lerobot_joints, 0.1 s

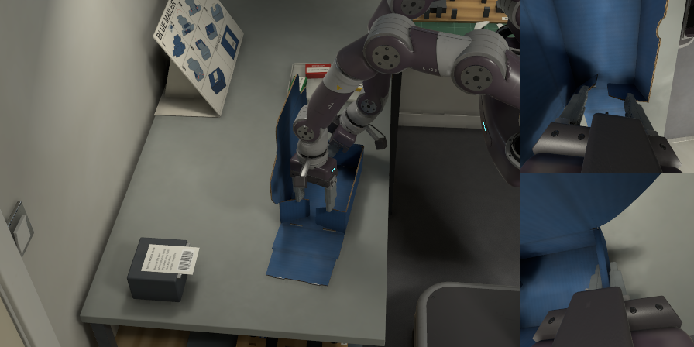R joints -17 49 44 81 30 -24 -6, 496 -103 35, 50 -6 -87, -14 -99 0, 13. L joints -10 60 12 79 -2 30 -100, 504 109 84, -3 2 -100, -93 38 3, 68. Torso joints 809. Base. Camera 372 1323 1321, 15 -71 -68, -99 -14 -7
{"right_j1.pos": -17.2, "right_j2.pos": 48.9, "right_j3.pos": 44.2, "right_j4.pos": 80.5, "right_j5.pos": 30.3, "right_j6.pos": -24.3, "right_j7.pos": -6.0, "right_grip.pos": 14, "left_j1.pos": -10.5, "left_j2.pos": 59.7, "left_j3.pos": 12.5, "left_j4.pos": 79.4, "left_j5.pos": -1.8, "left_j6.pos": 30.1, "left_j7.pos": -100.0, "left_grip.pos": 72, "t1.pos": 809.5, "forward.pos": 0.0, "left.pos": 0.0, "turn_left.pos": 0.0}

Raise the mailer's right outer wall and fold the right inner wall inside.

{"right_j1.pos": -17.0, "right_j2.pos": 49.9, "right_j3.pos": 44.2, "right_j4.pos": 79.6, "right_j5.pos": 30.0, "right_j6.pos": -24.3, "right_j7.pos": -5.8, "right_grip.pos": 11, "left_j1.pos": -10.3, "left_j2.pos": 61.6, "left_j3.pos": 12.6, "left_j4.pos": 78.2, "left_j5.pos": -1.6, "left_j6.pos": 30.2, "left_j7.pos": -100.0, "left_grip.pos": 74, "t1.pos": 808.4, "forward.pos": 0.0, "left.pos": 0.0, "turn_left.pos": 0.0}
